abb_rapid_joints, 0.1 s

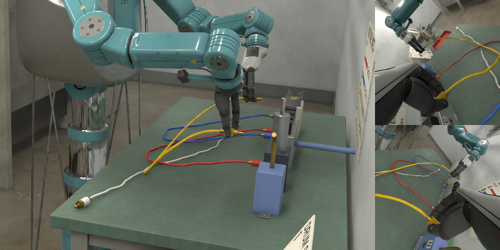R joints 42 40 -21 62 83 -92 -93, 490 -352 178, 12 3 -99, -1 100 3, 13, tips 14 31 124, 22 58 125, 4 59 125. L joints 45 7 -43 76 59 -74 -52, 485 -19 178, 13 -4 -99, -1 100 -4, 13, tips 15 -30 124, 21 -59 126, 4 -59 125. Torso joints 486. Base. Camera 703 -1625 567, -23 93 -29, 97 25 6
T_ROB_R: MoveAbsJ [41.9,39.6,-20.7,61.9,82.5,-91.6,-93.4], vmax, fine, tool0;
T_ROB_R: g_MoveTo 13.0;
T_ROB_R: Set_thumb [14.2,30.9,124.2];
T_ROB_R: Set_index [21.7,58.3,125.5];
T_ROB_R: Set_middle [4.2,59.5,125.2];
T_ROB_L: MoveAbsJ [45.1,7.0,-42.7,75.5,59.0,-73.7,-52.0], vmax, fine, tool0;
T_ROB_L: g_MoveTo 13.3;
T_ROB_L: Set_thumb [15.1,-30.3,124.5];
T_ROB_L: Set_index [21.2,-58.7,125.6];
T_ROB_L: Set_middle [4.3,-58.7,125.3];
Set_torso [485.8];
Set_base [0.0,0.0,0.0];

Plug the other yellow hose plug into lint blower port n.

T_ROB_R: MoveAbsJ [41.6,40.0,-19.7,63.5,82.4,-92.2,-92.5], vmax, fine, tool0;
T_ROB_R: g_MoveTo 0.4;
T_ROB_R: Set_thumb [15.2,41.0,121.3];
T_ROB_R: Set_index [21.0,51.4,122.6];
T_ROB_R: Set_middle [4.3,56.2,123.5];
T_ROB_L: MoveAbsJ [45.3,7.3,-42.8,76.9,58.8,-74.1,-51.1], vmax, fine, tool0;
T_ROB_L: g_MoveTo 0.0;
T_ROB_L: Set_thumb [15.9,-37.8,122.5];
T_ROB_L: Set_index [20.9,-53.6,124.1];
T_ROB_L: Set_middle [4.3,-56.1,124.3];
Set_torso [462.8];
